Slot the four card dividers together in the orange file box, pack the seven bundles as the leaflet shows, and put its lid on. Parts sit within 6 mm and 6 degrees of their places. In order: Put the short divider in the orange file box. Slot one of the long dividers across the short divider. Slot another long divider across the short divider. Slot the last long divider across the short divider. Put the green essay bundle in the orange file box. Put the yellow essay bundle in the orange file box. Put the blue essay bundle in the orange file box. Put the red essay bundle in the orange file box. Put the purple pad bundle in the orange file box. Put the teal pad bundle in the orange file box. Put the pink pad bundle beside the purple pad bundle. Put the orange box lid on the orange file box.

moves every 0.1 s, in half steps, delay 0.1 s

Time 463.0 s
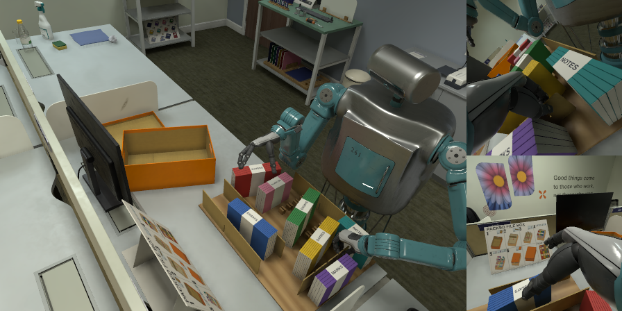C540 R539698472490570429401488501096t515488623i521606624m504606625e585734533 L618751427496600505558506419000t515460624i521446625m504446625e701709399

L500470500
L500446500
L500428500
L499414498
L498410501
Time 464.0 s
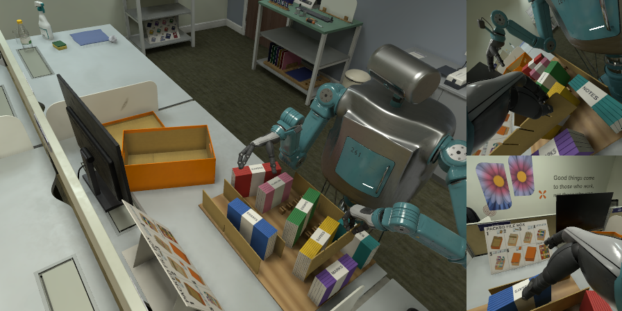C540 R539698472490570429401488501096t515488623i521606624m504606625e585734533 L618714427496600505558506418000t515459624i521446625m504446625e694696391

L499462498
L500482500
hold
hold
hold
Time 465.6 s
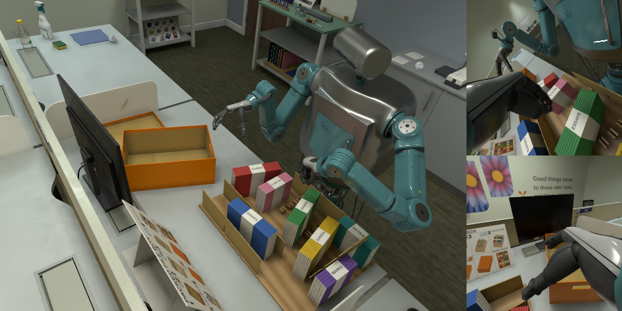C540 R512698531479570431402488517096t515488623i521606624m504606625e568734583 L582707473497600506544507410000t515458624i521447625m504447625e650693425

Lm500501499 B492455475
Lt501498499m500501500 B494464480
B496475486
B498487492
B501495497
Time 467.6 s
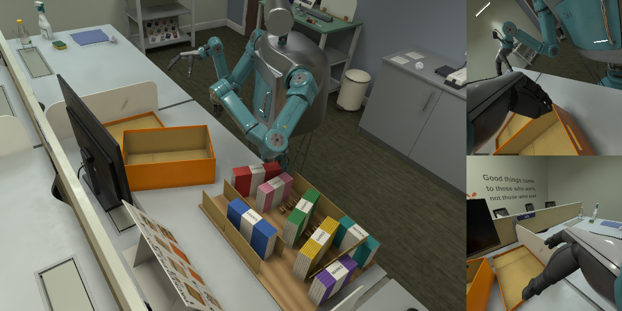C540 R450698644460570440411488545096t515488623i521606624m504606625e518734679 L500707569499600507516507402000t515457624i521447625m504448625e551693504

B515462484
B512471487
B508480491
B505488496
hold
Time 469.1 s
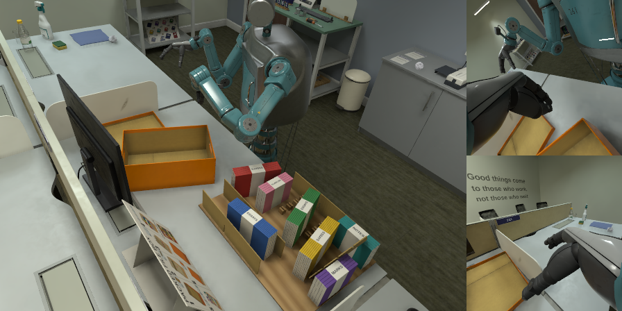C540 R437698669457570443414488550096t515488623i521606624m504606625e507734700 L481707590499600507518507402000t515457624i521447625m504448625e531693523

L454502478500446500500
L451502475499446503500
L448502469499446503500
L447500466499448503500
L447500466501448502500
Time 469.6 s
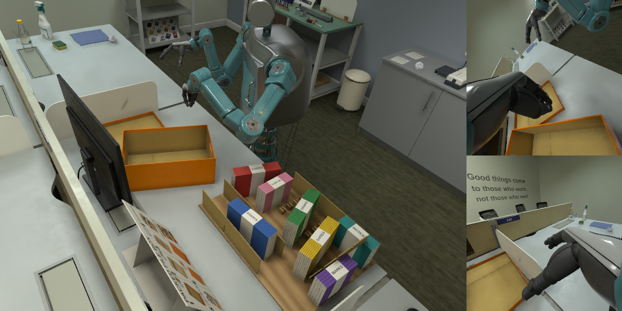C540 R437698669457570443414488550096t515488623i521606624m504606625e507734700 L469707584496600505561506421000t515457624i521447625m504448625e534692521

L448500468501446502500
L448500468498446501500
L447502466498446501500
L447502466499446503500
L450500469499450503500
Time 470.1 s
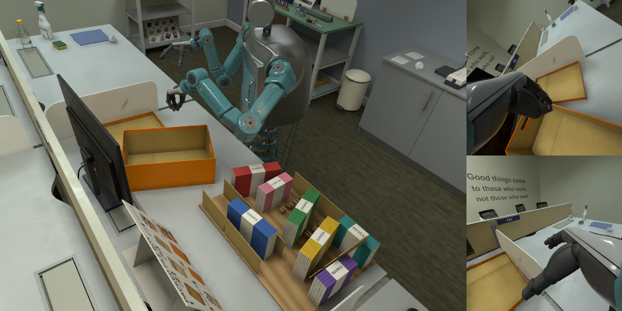C540 R437698669457570443414488550096t515488623i521606624m504606625e507734700 L454707574494600503591506460000t515457624i521447625m504448625e530692522

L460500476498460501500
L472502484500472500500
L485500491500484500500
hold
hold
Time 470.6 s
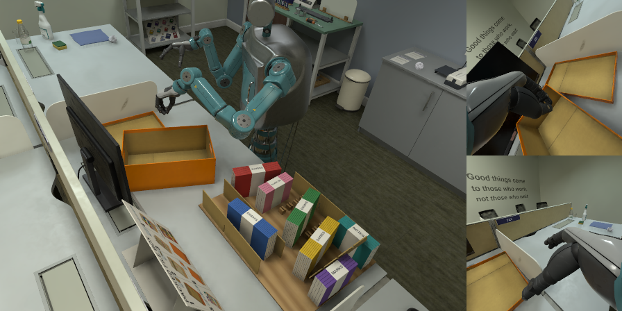C540 R437698669457570443414488550096t515488623i521606624m504606625e507734700 L445707568493600501599507491000t515457624i521447625m504448625e525691526

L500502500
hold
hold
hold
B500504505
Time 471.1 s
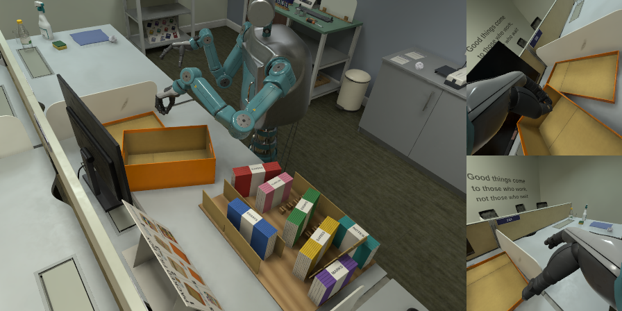C540 R437698669457570443414488550096t515488623i521606624m504606625e507734700 L445708568493600500599507491000t515457624i521447625m504448625e525691526

B501515518
B502529536
B502541550
B501547557
B501546556
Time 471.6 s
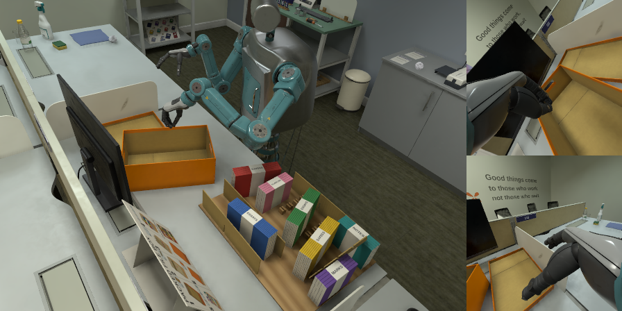C540 R438698639464570438409488539096t515488623i521606624m504606625e504734682 L458708539493600499600507504000t515457624i521447625m504448625e540691511

B502539549
B502527534
B500513516
L497498508498500501500
hold
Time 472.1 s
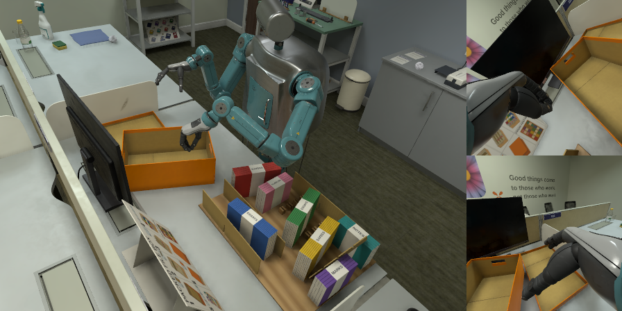C540 R444698606473570434404488527096t515488623i521606624m504606625e504734653 L477708510493600499598507517000t515457624i521447625m504448625e566692490

hold
hold
hold
hold
hold
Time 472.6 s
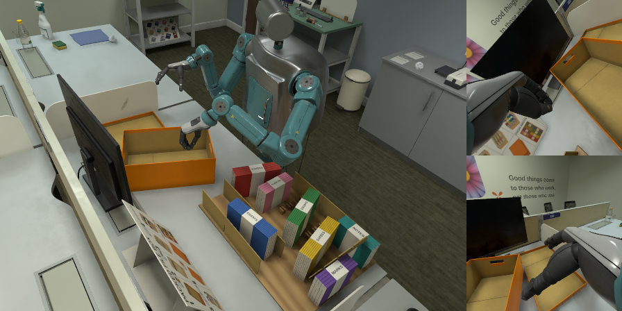C540 R444698607473570434404488527096t515488623i521606624m504606625e504734654 L477708511493600498598507516000t515457624i521447625m504448625e565692490

hold
L510500494500496500500
L524498484499490498500t500503500i500498500m500496500
L543496469499482498500t500509500i500493500m500491500
L562496455498474496500t500512501i500491501m500490501
L582496442498468494500
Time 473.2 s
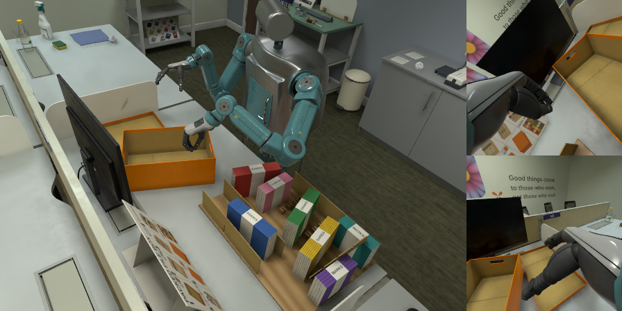C540 R444698607473570434404488527096t515488623i521606624m504606625e504734654 L481707508494600497597507523000t515460624i521445625m504444625e569691488

L594494433498462494500i500496500m500496500
L598496429500460494500
L598496429500460494500
L598496429499460492500
L601496430499460492500
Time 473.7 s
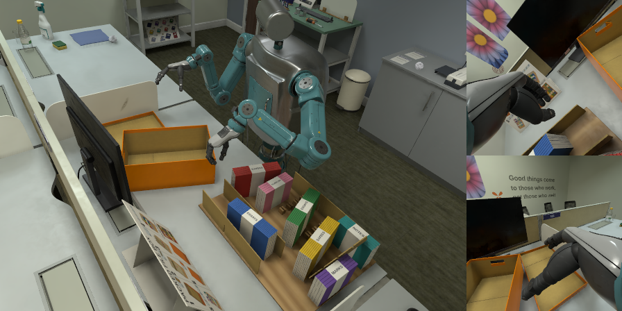C540 R444698607473570434404488527096t515488623i521606624m504606625e504734654 L506706490499600495584503555017t515469625i521437625m504436625e591687483

L600498428500460494500
L598498429501460493500
L598500429501460493500
L598500429501458493500
L600500428501458493500
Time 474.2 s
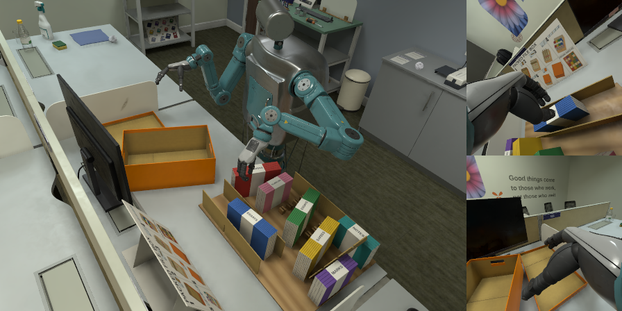C540 R444698607473570434404488527096t515488623i521606624m504606625e504734654 L536706469508600497555498584018t515470625i521437625m504436625e620667485

L599500426501460493500e561422531
L599502426502460495500e551434533
L600504428502460495500
L600504428504460494500
L600506428504460494500
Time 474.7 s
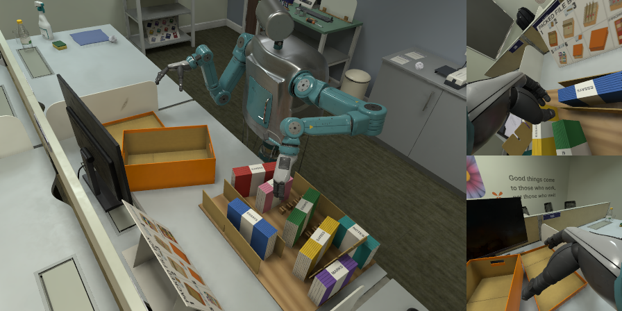C540 R444698607473570434404488527096t515488623i521606624m504606625e504734654 L563707450513599504520493598018t515470625i521437625m504436625e633650494

L600508428502460495500
L600508428502460495500
L600508428505460496500
L600508428505460496500
L600510428505460496500
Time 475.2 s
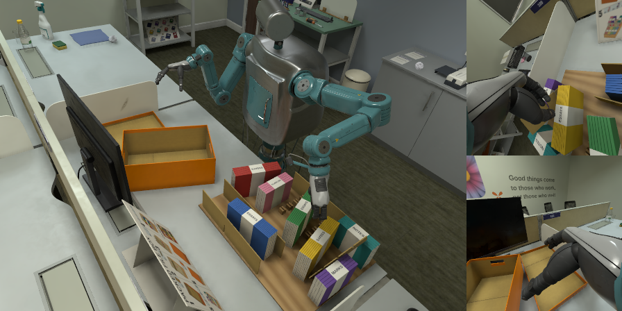C540 R444698607473570434404488527096t515488623i521606624m504606625e504734654 L587708433513598513486489598018t515470625i521437625m504436625e635647496

L597510430505460496500
L586510436503466497500
L571508447503472497500
L550506464501480497500
L530506479501488497500
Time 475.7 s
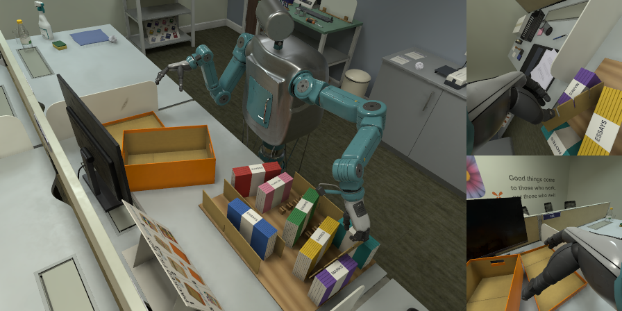C540 R444698607473570434404488527096t515488623i521606624m504606625e504734654 L612710416510597522454485587018t515470625i521437625m504436625e631653491

L513502490499494498500
L503502497
hold
hold
hold
